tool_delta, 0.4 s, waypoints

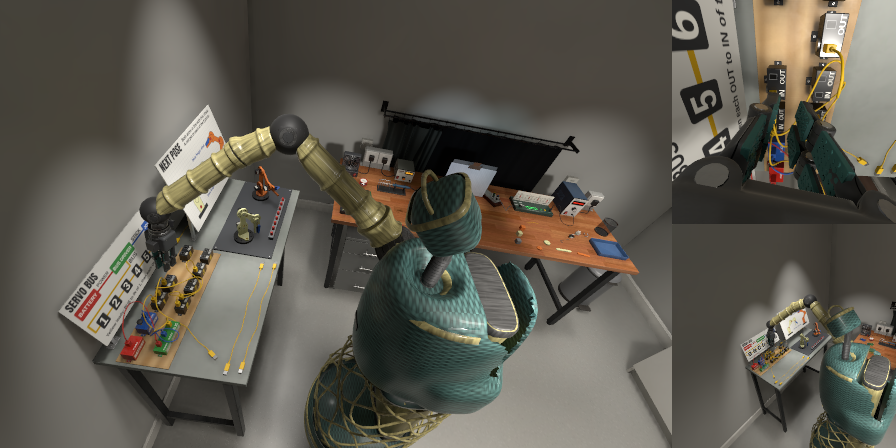R -463 984 710, -4 99 -12, 94 -1 -35, 21. Base. Camera 1140, 10 70 71, 99 -15 0

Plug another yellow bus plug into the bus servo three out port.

R468559503498534561500 B500500499
